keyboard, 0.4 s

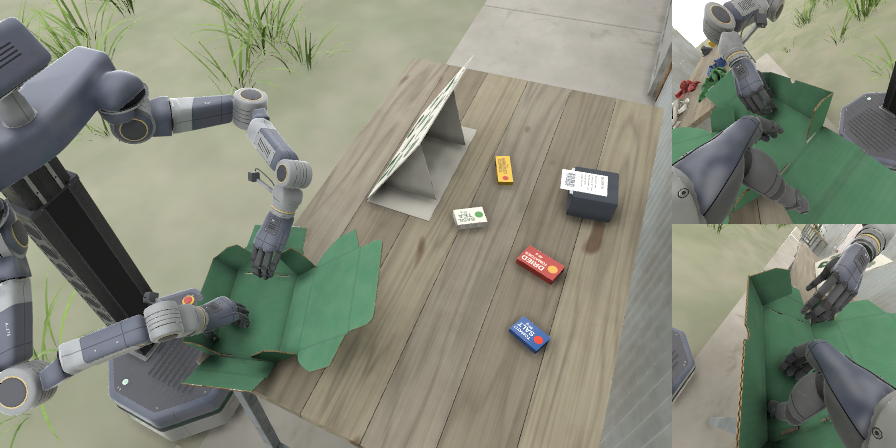R -361 1084 609, 1 100 -1, 62 0 78, 48, tips 15 14 124, 21 77 125, 4 76 125, -12 76 121, -27 78 110. L -258 1036 788, -9 99 8, 50 -3 86, 96, tips 15 12 123, 21 -106 124, 4 -107 125, -13 -107 121, -28 -105 102. Base. Camera 1922, -7 76 64, 100 9 0

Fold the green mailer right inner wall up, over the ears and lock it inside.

R> x5 thumb 0 6 0
